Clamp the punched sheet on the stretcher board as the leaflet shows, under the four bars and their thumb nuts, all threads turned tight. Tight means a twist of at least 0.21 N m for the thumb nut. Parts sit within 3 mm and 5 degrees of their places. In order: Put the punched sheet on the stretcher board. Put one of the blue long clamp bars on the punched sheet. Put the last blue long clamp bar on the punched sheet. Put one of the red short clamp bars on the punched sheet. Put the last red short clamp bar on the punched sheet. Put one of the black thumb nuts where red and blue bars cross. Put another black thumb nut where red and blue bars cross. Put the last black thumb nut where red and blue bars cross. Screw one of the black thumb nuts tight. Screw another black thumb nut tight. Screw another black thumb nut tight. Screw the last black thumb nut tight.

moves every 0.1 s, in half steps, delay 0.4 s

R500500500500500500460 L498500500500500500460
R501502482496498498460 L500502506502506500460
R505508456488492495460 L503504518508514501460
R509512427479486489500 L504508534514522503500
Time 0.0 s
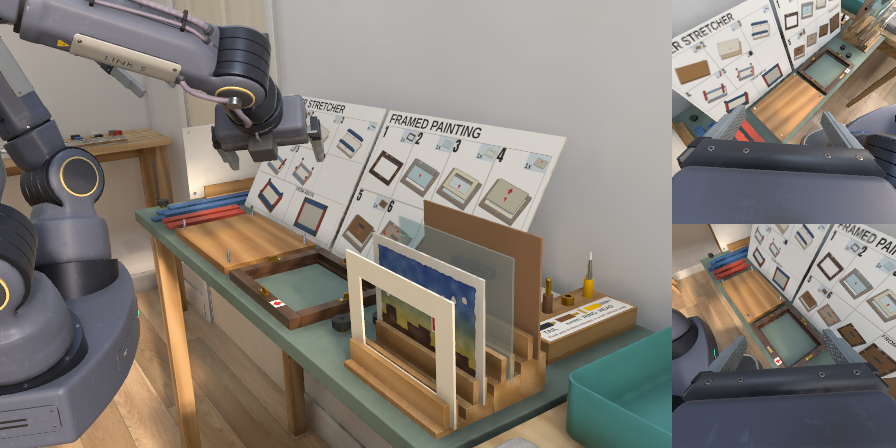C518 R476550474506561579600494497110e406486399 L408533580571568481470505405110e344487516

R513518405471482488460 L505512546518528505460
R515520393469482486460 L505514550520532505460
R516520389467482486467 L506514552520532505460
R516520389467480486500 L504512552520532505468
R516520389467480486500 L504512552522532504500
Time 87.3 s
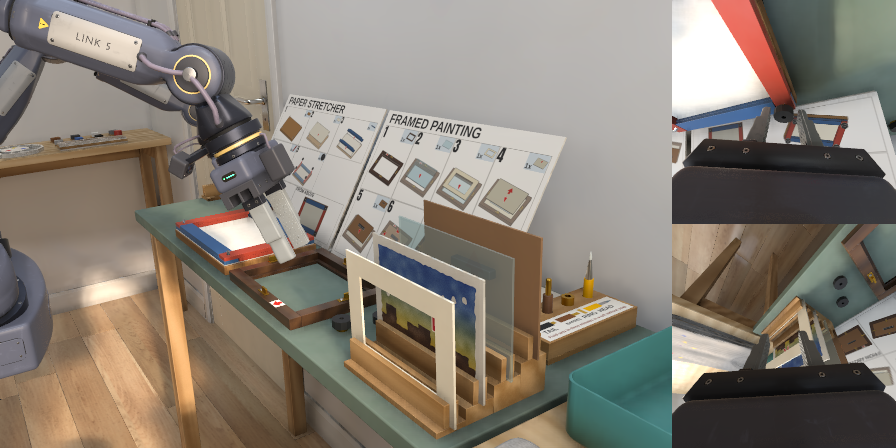C518 R484570432541591489526500596042e387489445 L445598602541591505487500599038e356504582

L502444582500520498500
L506450586500520498500
L506454588500520500500
L505458578500518500500
L502468556500512498500
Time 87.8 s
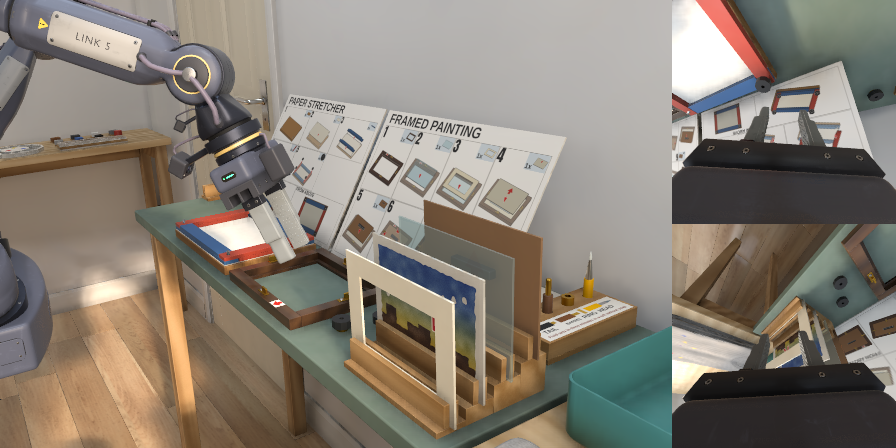C518 R484570432541591489526500596042e387489445 L444580616542591500502500600042e349504590

L500478534500508498500
L499490514
hold
hold
hold
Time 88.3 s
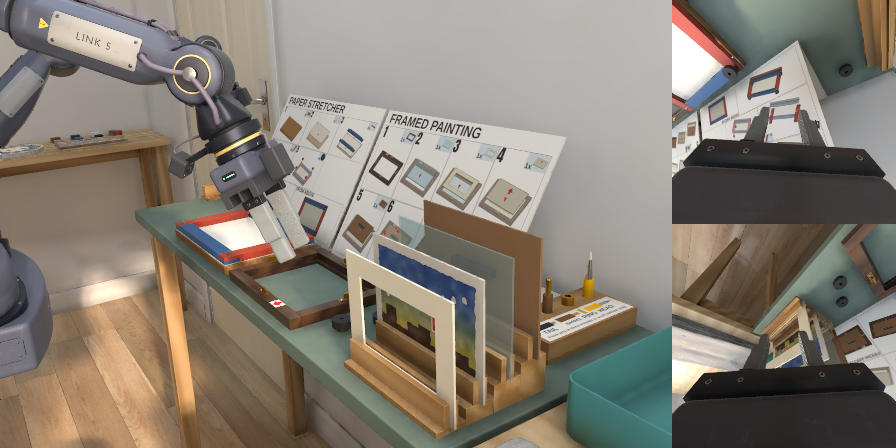C518 R484570432541591489526500596042e387489445 L446571633542591494515500599042e352513599

hold
hold
L500498498
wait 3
B503503500
B510512501
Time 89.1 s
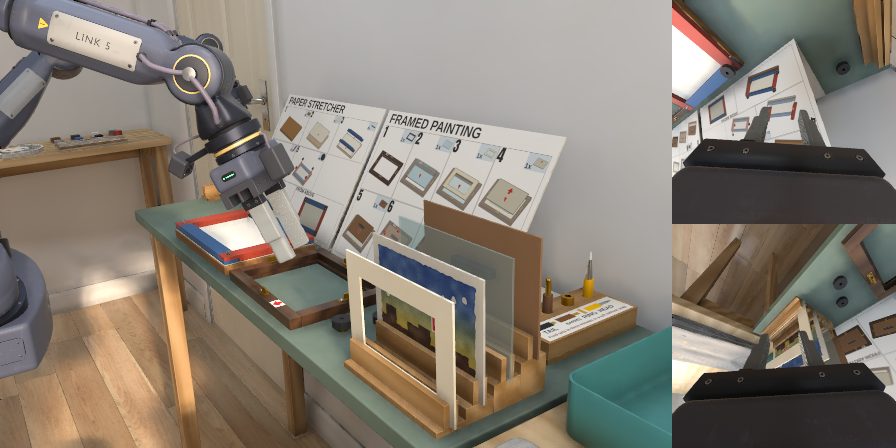C518 R484570432541591489526500596042e387489445 L446571633542591493515500599042e353514599

B520524501
B529534502
B535540502
B536541502
B533537502
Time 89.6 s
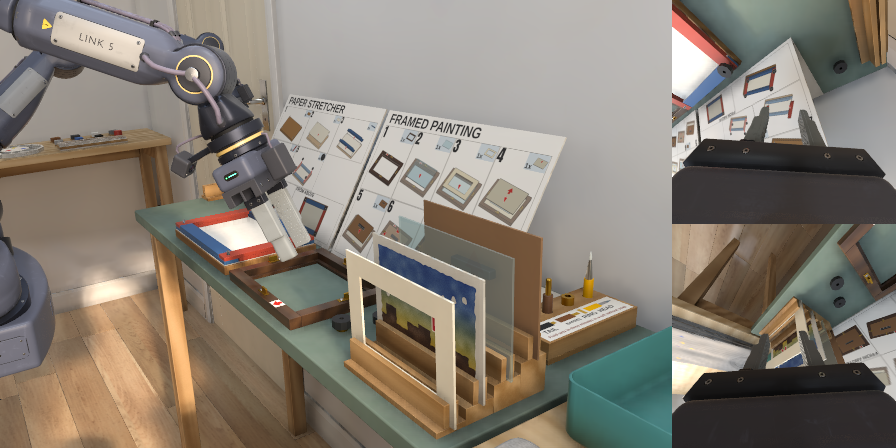C518 R485570437541591489526500596042e388489451 L447571639542591494515500599042e354514605

B524528502
B513516501
hold
hold
hold
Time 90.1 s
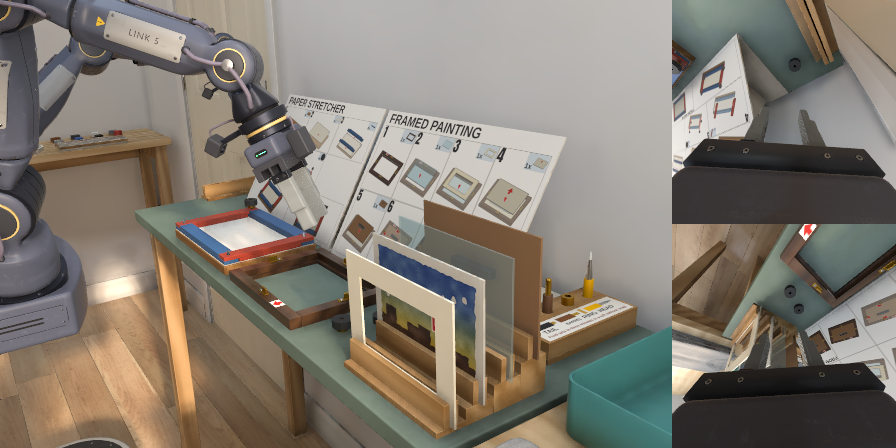C518 R490570465541591489526500597042e392489476 L450572666542591494514500599042e357513630

hold
hold
hold
hold
hold
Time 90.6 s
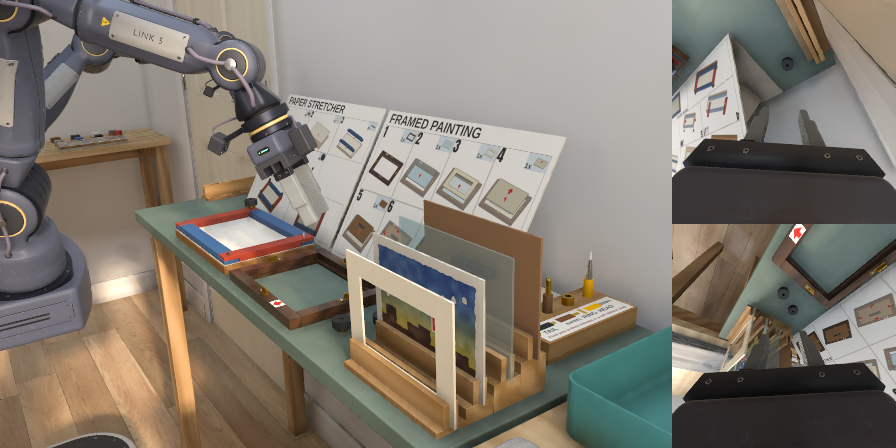C518 R490570466541591489526500597042e392489478 L450571667542591494515500599042e357513632

L496522500500500498500
L496546500
L494572500500500496500
L492584501500500494500
L494590500500500494500
L500586500500500496500
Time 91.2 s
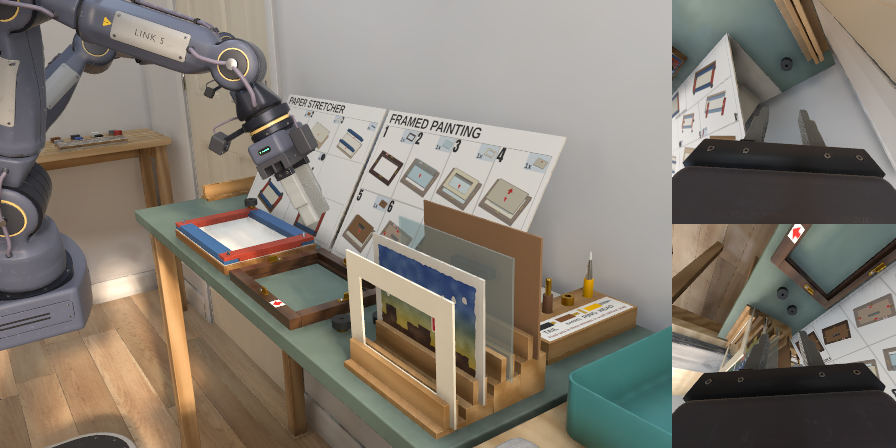C518 R490570466541591489526500597042e393489478 L450574667542590494515500599042e357514633

L504572498500500496500
L502548500
L500522500
hold
hold
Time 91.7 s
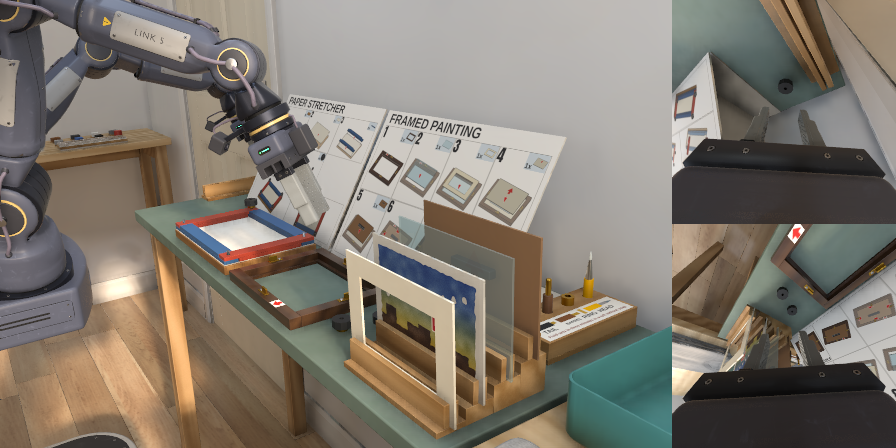C518 R490570466541591489526500597042e393489478 L450596667546589493515500599042e357519637

L498498500
L498500500
L502510500
L504520500
L506528500
L506530500
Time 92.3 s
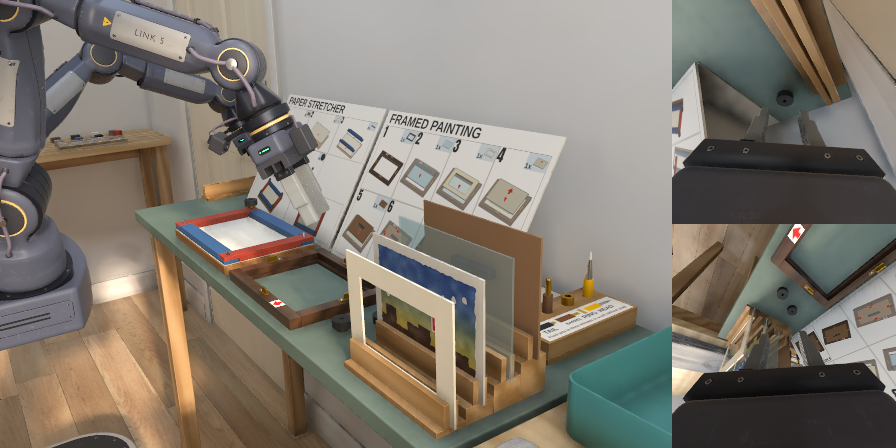C518 R490570466541591489526500597042e392489478 L451601667546588494514500599042e358520638

L506528500
L506526500
L504522498
L502516498
L500508500
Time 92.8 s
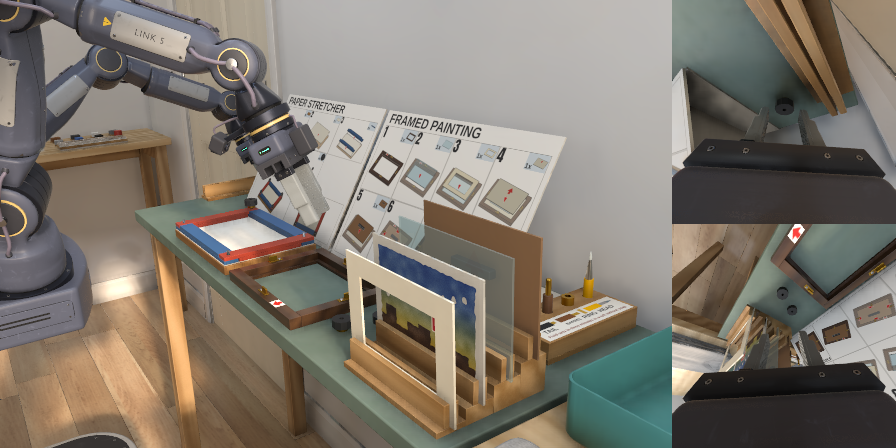C518 R490570466541591489526500597042e393489478 L452608667546588494514500599042e361524639

hold
hold
L498496498500500498460
L498498498500500498460
L498498500500500500460
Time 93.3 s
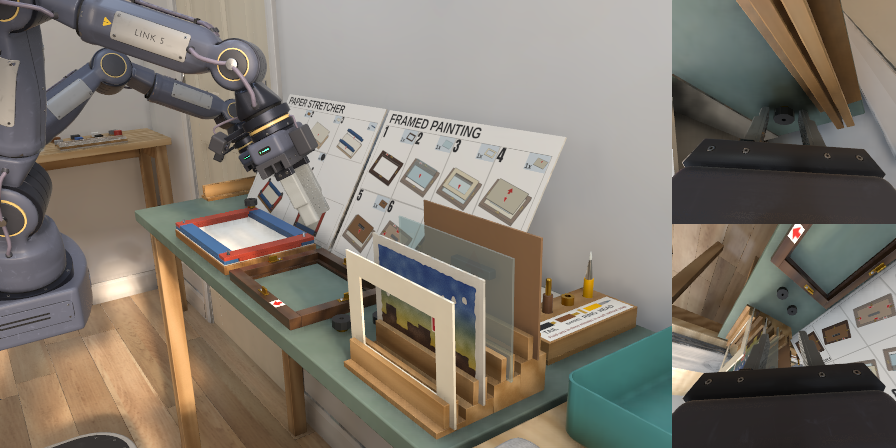C518 R490570466541591489526500597042e392489478 L453612667546588494514500599042e362527640

hold
L498498500500500500472
hold
L498496500
L496486500
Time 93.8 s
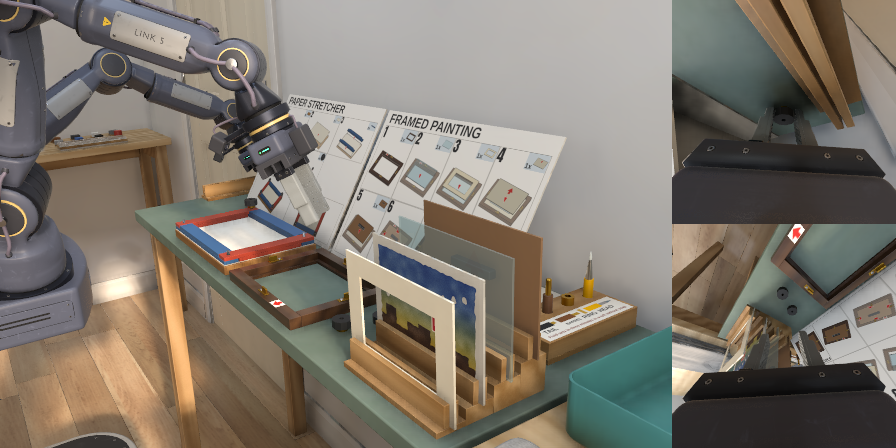C518 R490570466541591489526500597042e392489478 L453611667547588494514500599028e362527640

L492474501
L488462501
L488456501
L488458501
L490468501
L494482500
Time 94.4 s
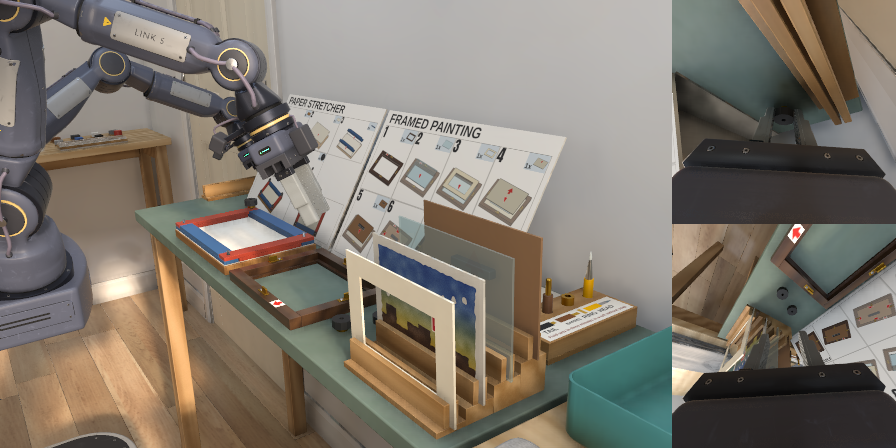C518 R490570466541591489526500597042e392489478 L452608667547588494514500599027e360524639

hold
hold
hold
L479486485500504500500
L462472467500508502500
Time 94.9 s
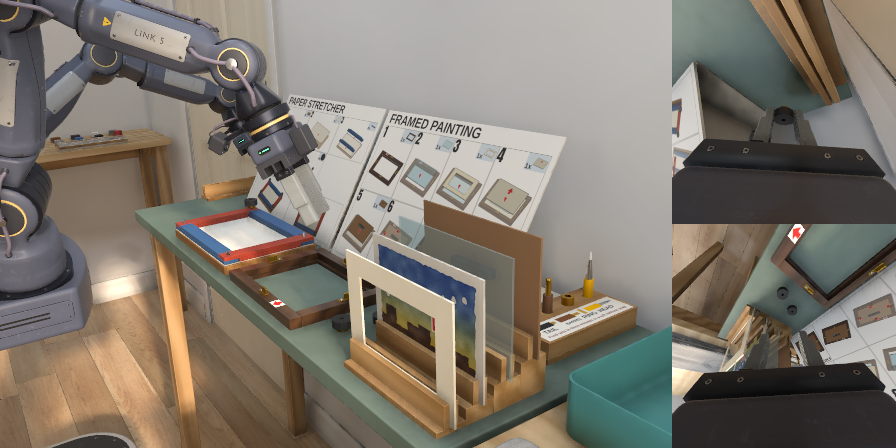C518 R490570466541591489526500597042e393489478 L451600667547588494514500599027e358520638

L446464444500510502500
L441464424500512502500
L442470412500512500500
L447476407500512500500
L451482403500510502500
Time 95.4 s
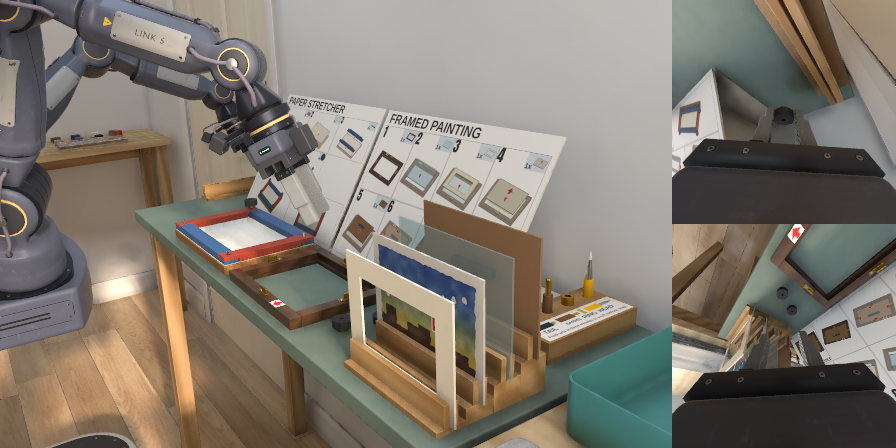C518 R490570466541591489526500597042e392489478 L444596661546589492519500598027e352513636

L453484399500510502500
L455490399500510500500
L457494401500510500500
L459496399498510500500
L461498398498510500500
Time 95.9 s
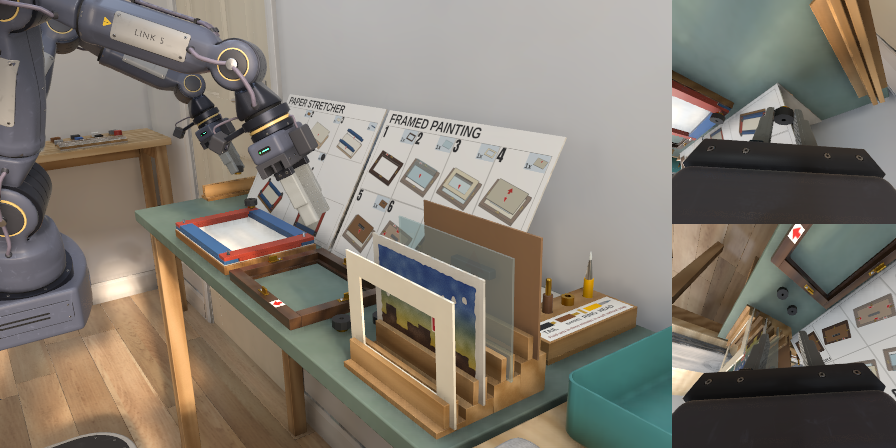C518 R490570466541591489526500597042e393489478 L431591637544589488528499596027e339499628

L463502398498510500500
L465506396500510500500
L467512398500510500500
L467516398498512500500
L469520406498512500500
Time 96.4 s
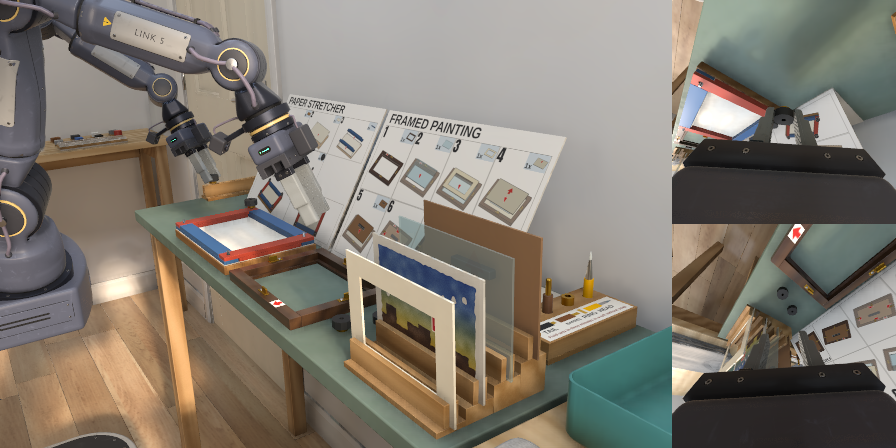C518 R490570466541591489526500597042e393489478 L421590610543589484536499593027e332492619

L474522420498510500500
L482520439498508500500
L489514461498506498500
L495508482500504498500
L496502496
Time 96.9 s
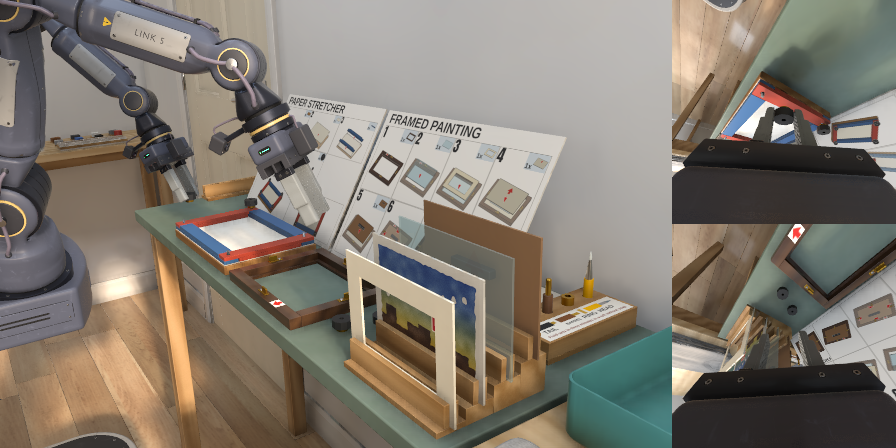C518 R490570466541591489526500597042e393489478 L413595585541589479545500589027e334489612

hold
hold
L498498500
L496500500
L492506503
L488512505
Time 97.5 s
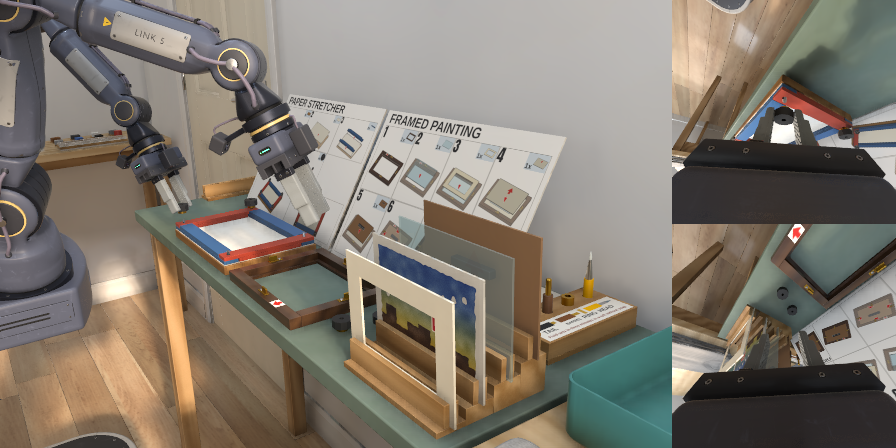C518 R490570466541591489526500597042e393489478 L412597580541588478548500588027e336489610

L492514503
L498512500
L504508498
L506504498
L504502498
L502502498500502500500
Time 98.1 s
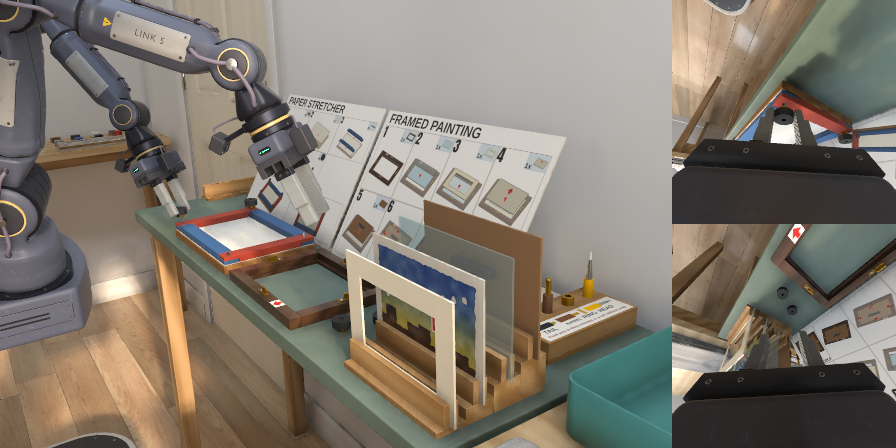C518 R490570466541591489526500597042e393489478 L411600580541588478548500588027e337490610

L500504498500516500500
L498504500500530500500
L496504502500538500500
L496502500498538500500
L498498500498538500500
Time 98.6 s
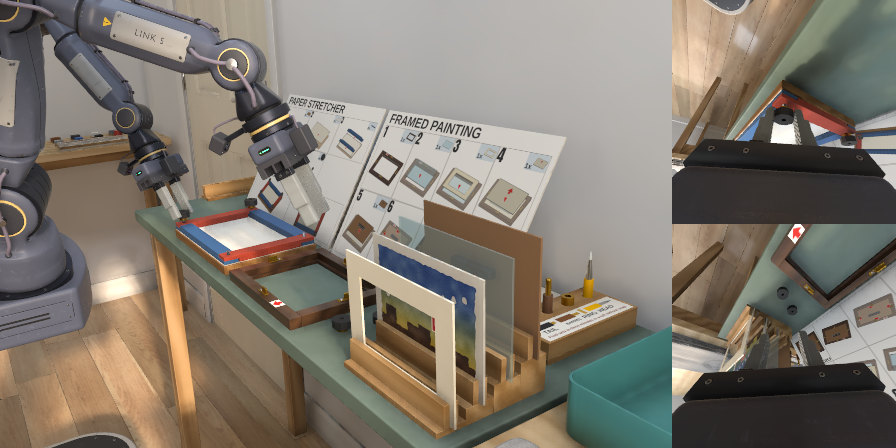C518 R490570466541591489526500597042e393489478 L412601580540588476551500586027e339491612

L498498500500536498500
L498498500500524498500
hold
hold
L498500500500500500511
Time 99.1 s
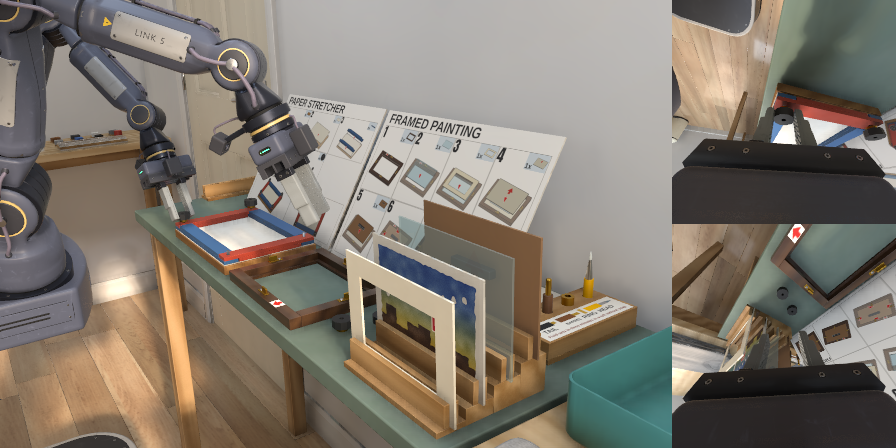C518 R490570466541591489526500597042e393489478 L412602580530588464577500564027e341498625

hold
hold
hold
R498502500 L496496500
R500522500500502500500 L494484502
R504546500 L493470509500498500504
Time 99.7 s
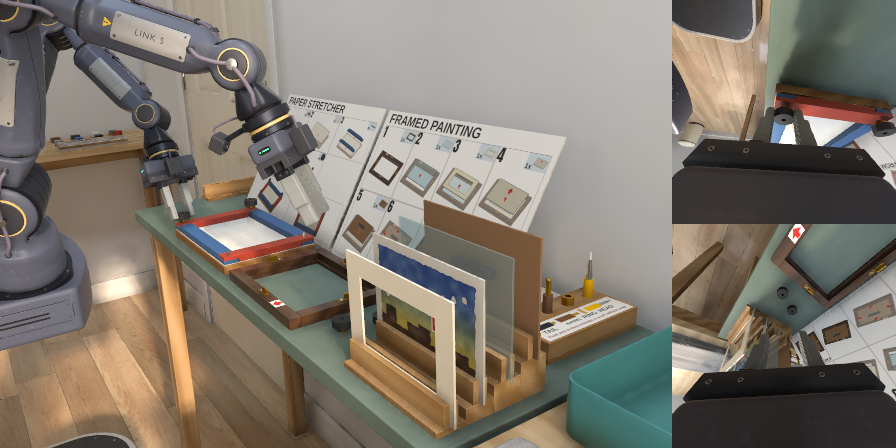C518 R490570466541591489526500597042e393489478 L412602580528588463580500561037e341498626

R508570497500504498500 L494452522500490500500
R510586497500506498500 L493442539500482500500
R512592497500506498500 L492448557500474500500
R512592497500506498500 L495460573500466502500
R510572497 L496472584500464502500
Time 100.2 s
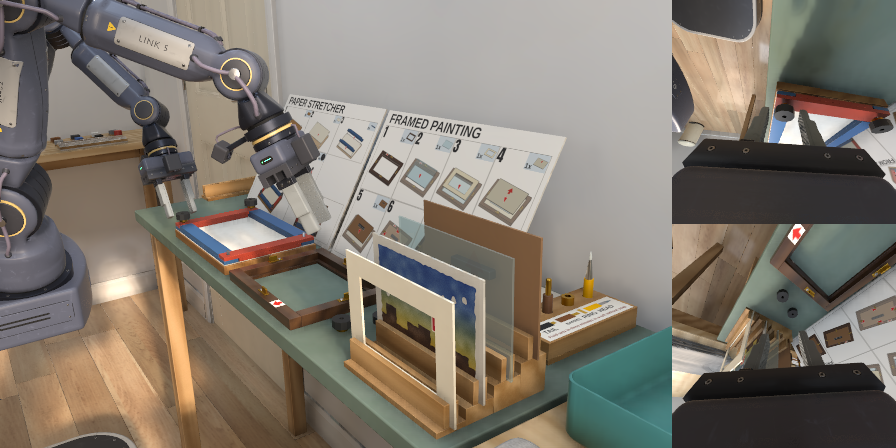C518 R491577466541591489527500596042e397491479 L411598581528589463579500562042e336496625

R506546498 L498482590500464502500
R502522498 L498490594500464500500
L499494598500462500500
L499496598500464502500
L498494594500466502500
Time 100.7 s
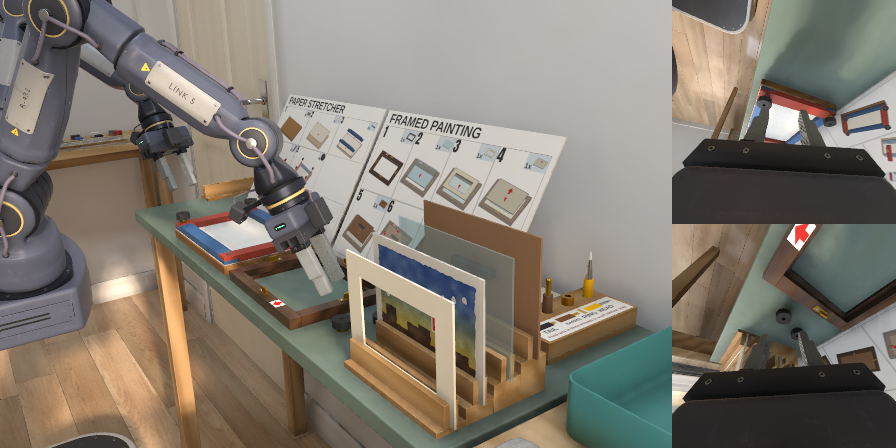C518 R494599465541590487531500595042e410497481 L410587598536589472560501580042e323492623

L497494576502470502500
L496492556502478500500
L498494528502488500500
L499498510
hold
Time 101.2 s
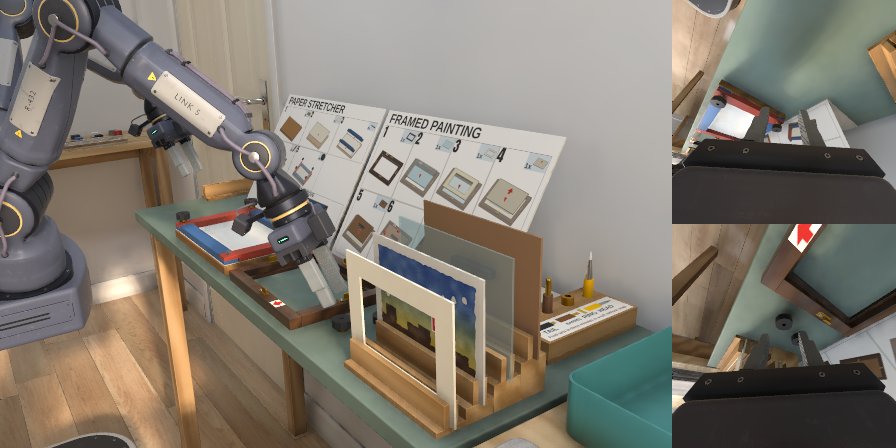C518 R495601465541590487531500595042e411498481 L411586623542589484531502595042e320491624

hold
hold
hold
R498498502
R498496502
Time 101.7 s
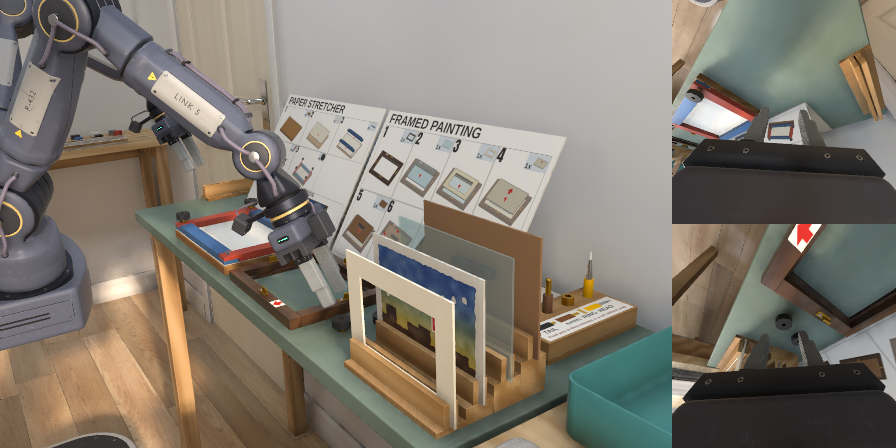C518 R495601465541590487531500595042e410498481 L411585629543590489524501597042e320491623

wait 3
R498510500500502500495
R500522500
R502530498
R504530498
R504526498
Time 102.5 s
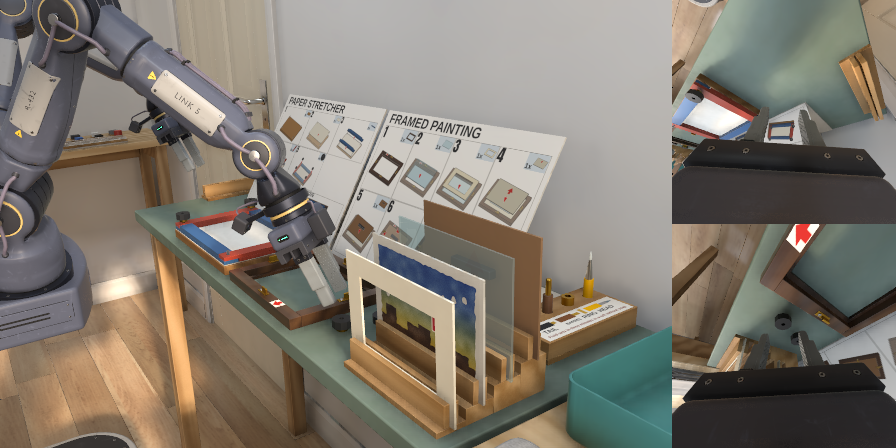C518 R495600465541590487531500595042e411498481 L411585628543590489524501597042e320491623

R504524498
R502520498
R502516500
R500508500
hold
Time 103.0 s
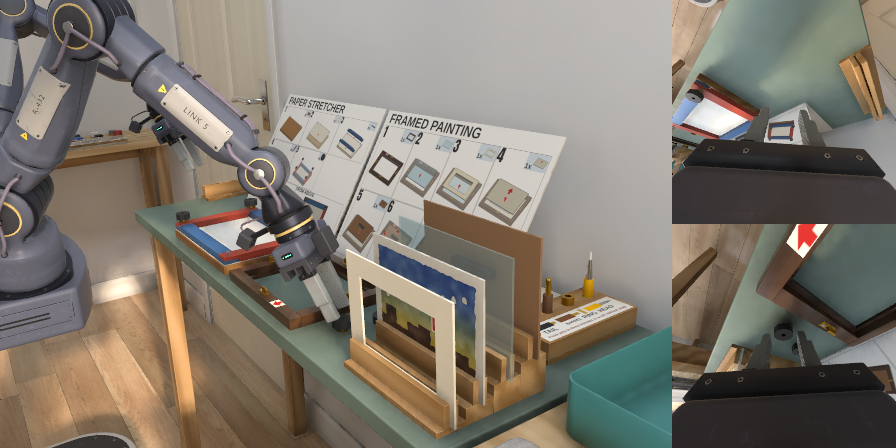C518 R496608465541590486532500595037e416502482 L411585628543590489524501597042e320491623

hold
R498498500500500500463
hold
hold
hold
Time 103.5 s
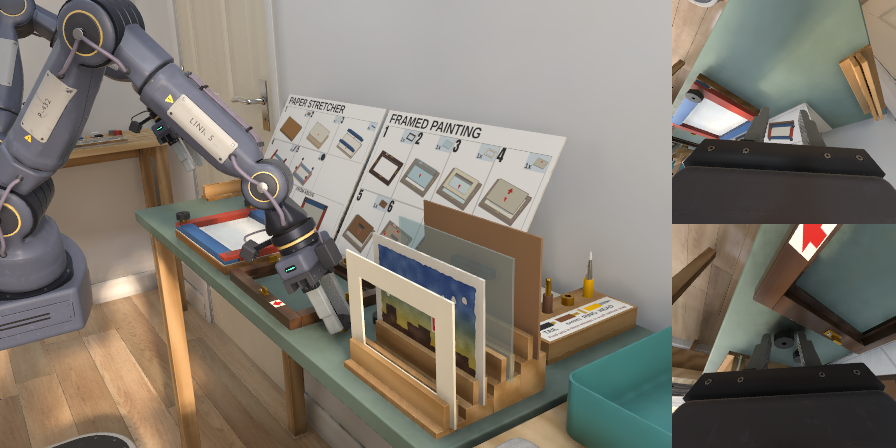C518 R496611464541590486532500595037e417503482 L411585628543590489524501597042e320491623

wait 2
R498496500
R496486502
R494474502
R490460503
R488456503
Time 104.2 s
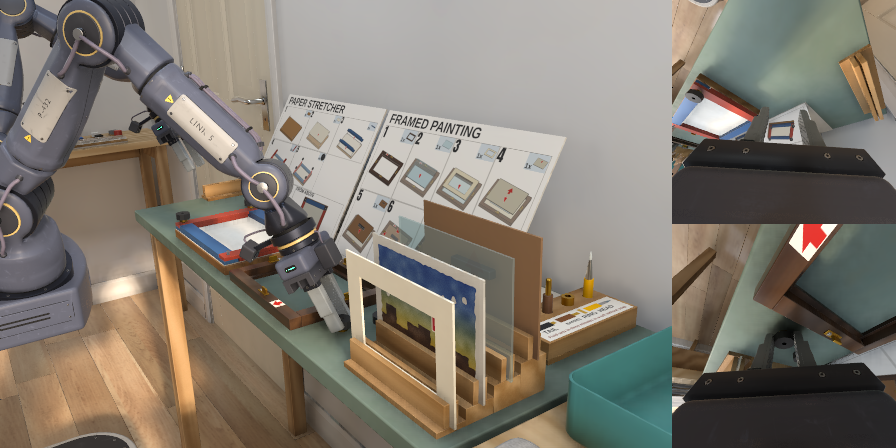C518 R496611464541590486532500595028e418503482 L411585628543590489524501597042e320491623

R488458503
R490468503
R494480500
hold
hold
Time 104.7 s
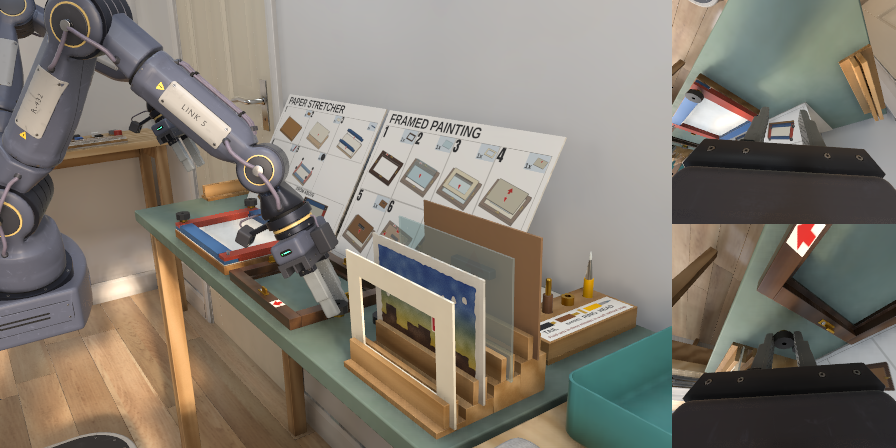C518 R495603465541590486532500595028e412498482 L411585628543590489524501597042e320491623

hold
R493486521500492500500
R487476543500482500500
R483468571500474500500
R478466590500468500500
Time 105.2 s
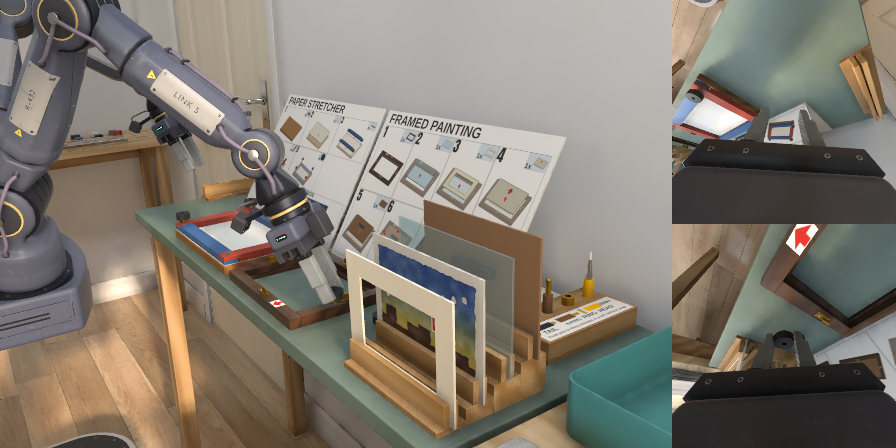C518 R494600465541590486532500595028e410497482 L411585628543590489524501597042e320491623

R477470602500468500500
R477476606500470500500
R479482606500472500500
R479486608500472500500
R479490606500474500500
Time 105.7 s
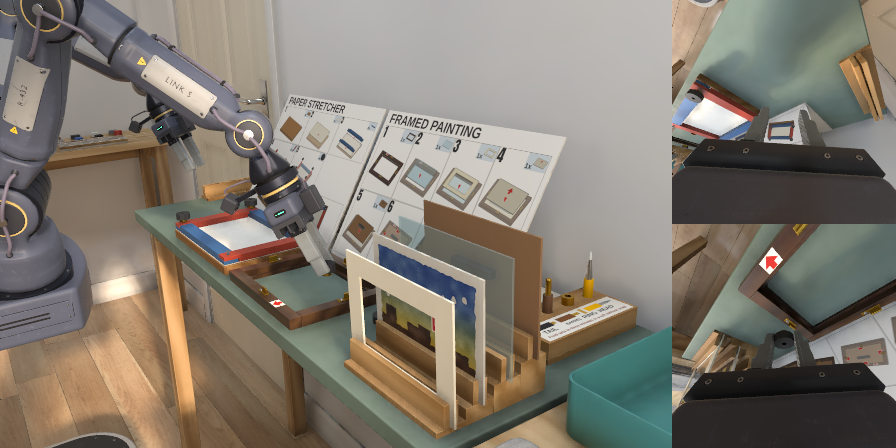C518 R490593484543590496509500600028e403493483 L411585628543590489524501597042e320491623

R479496604500474500500
R479500608502474500500
R481502606502474500500
R481508606500472500500
R481512604500470500500
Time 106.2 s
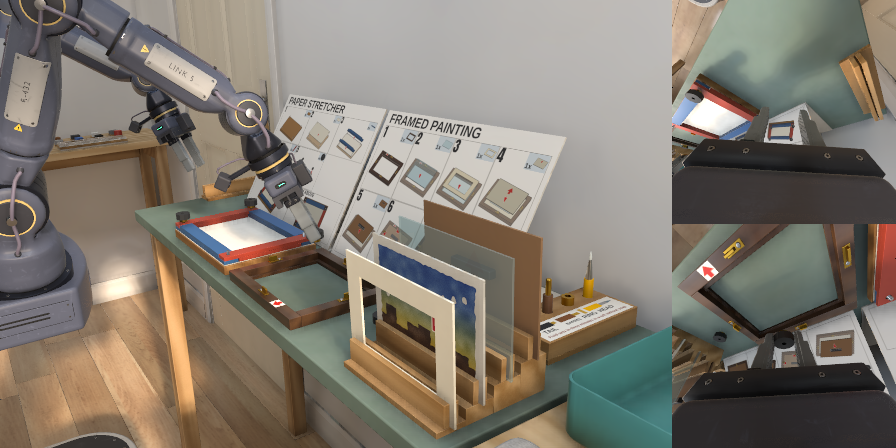C518 R485590512543590506485501599028e401491487 L411585629543590489524501597042e320491623

R481520598500468500500
R484524587502468500500
R486522563502474500500
R491516539500482500500
R495508516
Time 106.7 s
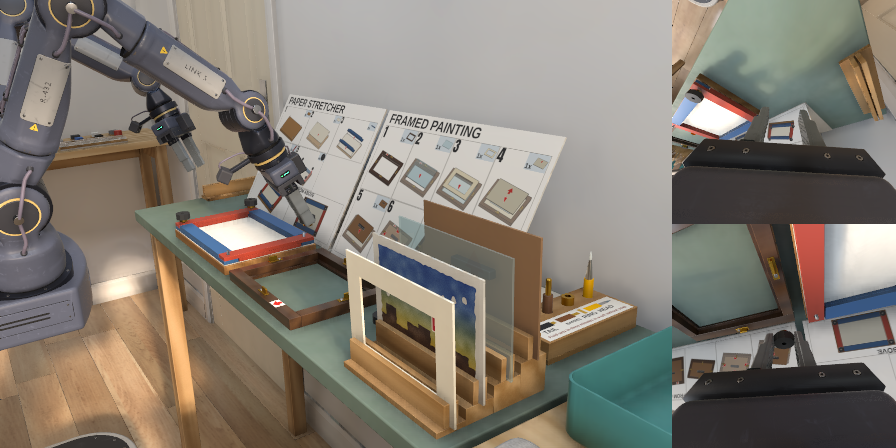C518 R481593539539590517460501592028e406493495 L411585629543590489524501597042e320491623

hold
hold
hold
hold
hold
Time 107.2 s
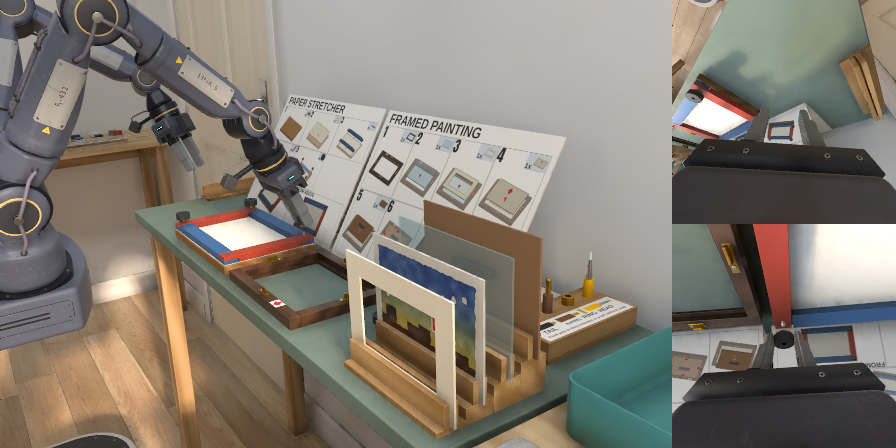C518 R479597549537590522448500585028e410495498 L411585629543590489524501597042e319491623

hold
R498498498
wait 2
R500498498
R498500498
R492506497
R488512495
R492512495
R500510498
R504506502
R504504504
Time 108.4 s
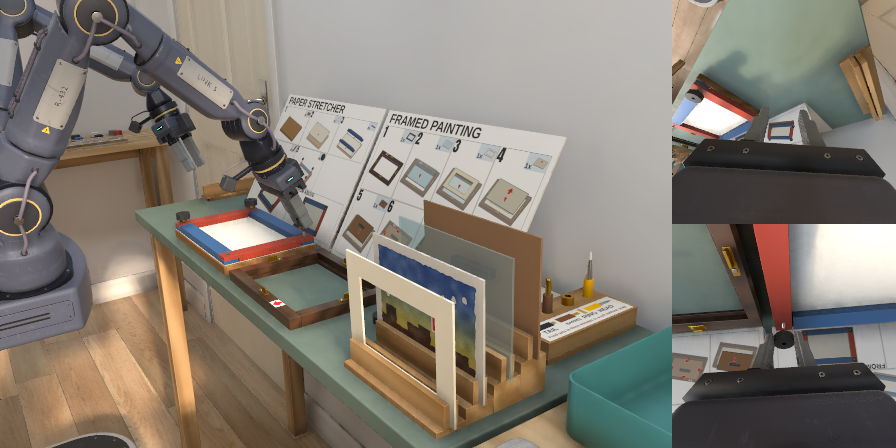C518 R478599548537590522448500585028e410495498 L411585629543590489524501597042e320491623

R502504502
R502504502500502500500
R500504500500516500500
R500506498500530500500
R498508498500536500500
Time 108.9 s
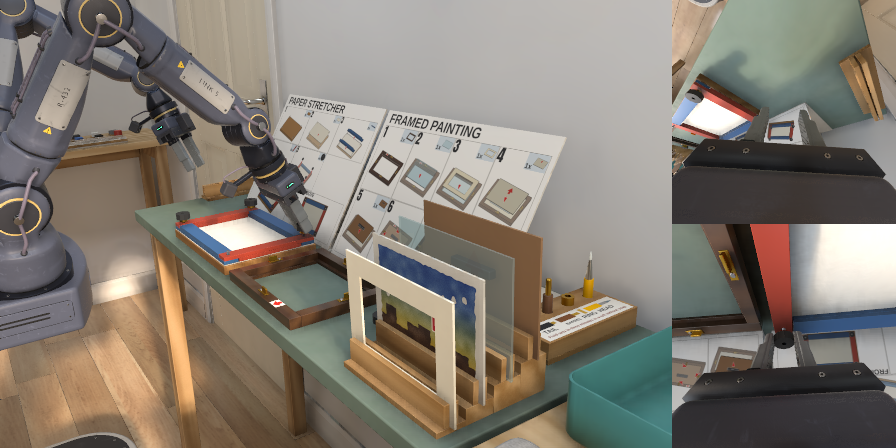C518 R479601548537590522448500585028e411496499 L411585629543590489524501597042e320491623

R498508498500538500500
R500502498500540500500
R500502498502536500500
R500502498500524500500e496502526
hold
